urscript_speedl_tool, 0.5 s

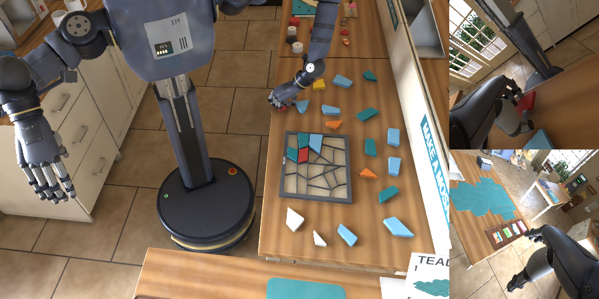R -394 573 440, 0 100 0, 36 0 -93, 96, tips 15 -12 123, 21 106 124, 4 106 125, -13 107 122, -28 104 102. L 138 971 1017, -2 100 0, 100 2 -3, 15, tips 17 -25 107, 17 -66 108, 6 -43 68, -10 -40 61, -21 -40 55. Base. Camera 978, -7 76 64, 100 9 0

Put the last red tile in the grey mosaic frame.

speedl(in_tool([0.000, 0.000, 0.000, 0.00, 0.00, 0.00]), a=5) # right
rq_move(0) # right
set_thumb([0.000, 0.000, 0.000]) # right
set_index([0.000, 0.000, 0.000]) # right
set_middle([0.000, 0.000, 0.000]) # right
set_ring([0.000, 0.000, 0.000]) # right
set_little([0.000, 0.000, 0.000]) # right
speedl(in_tool([-0.128, 0.018, -0.052, 0.02, 0.00, -1.23]), a=5) # left
rq_move(255) # left
set_thumb([0.000, 0.000, 0.000]) # left
set_index([0.000, 0.000, 0.000]) # left
set_middle([0.000, -0.002, -0.011]) # left
set_ring([0.000, -0.003, -0.006]) # left
set_little([-0.001, -0.003, -0.006]) # left
set_base([0.000, 0.000, 0.000])
